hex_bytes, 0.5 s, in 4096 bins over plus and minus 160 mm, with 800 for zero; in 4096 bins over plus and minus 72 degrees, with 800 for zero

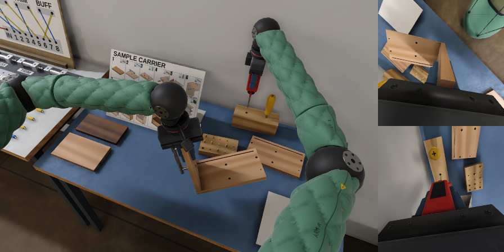R 248 687 806, -1 100 -1, -30 -1 -96, 42. L -1 650 438, 22 97 -9, -97 20 -13, 16. Base. Camera 931, 0 76 65, 100 0 0

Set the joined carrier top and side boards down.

80A807805800800800B608408BCC596B87C2AC7FFF800800800
